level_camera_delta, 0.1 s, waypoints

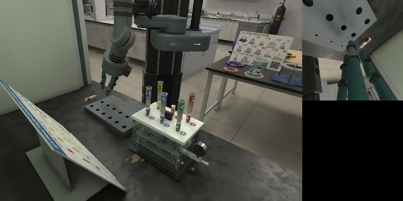R -192 383 795, -32 88 35, -71 2 -70, 34. Camera 485, 2 48 88, 100 -5 0

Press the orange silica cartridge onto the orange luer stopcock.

R449514533482518490500
